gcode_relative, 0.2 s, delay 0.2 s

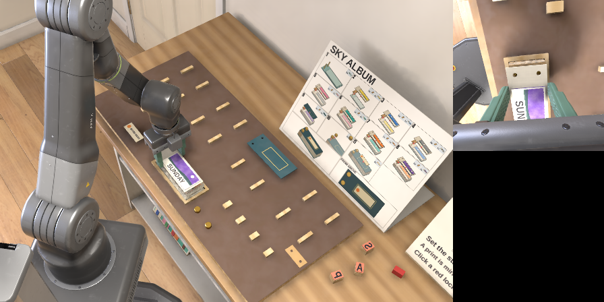R 377 -145 68, 0 0 -100, 70 -71 0, 57. Base. Camera -429 -420 1208, 59 9 -80, 15 -99 0

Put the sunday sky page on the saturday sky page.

G91 G1 X0.0 Y-0.2 Z-7.0 A0.0 B0.0 C0.0 S51.2
